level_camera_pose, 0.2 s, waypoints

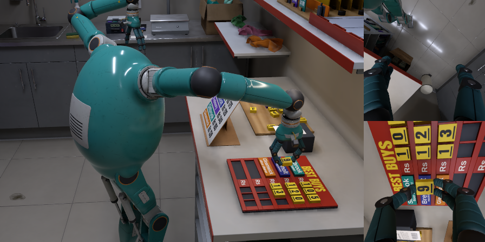R 360 733 1127, 6 100 7, -100 6 -7, 32, tips 0 -24 145, 12 25 146, -12 25 146. L -249 550 1937, -1 100 -1, -62 0 78, 126, tips 0 75 145, 12 -74 147, -12 -74 147. Base. Camera 822, 0 46 89, 100 1 0
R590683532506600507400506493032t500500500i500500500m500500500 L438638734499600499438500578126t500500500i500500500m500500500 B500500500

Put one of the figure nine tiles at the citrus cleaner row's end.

R583688506507599508401508493017t500507498i500495499m500494499 L438637734499600499438500578126 B500501499
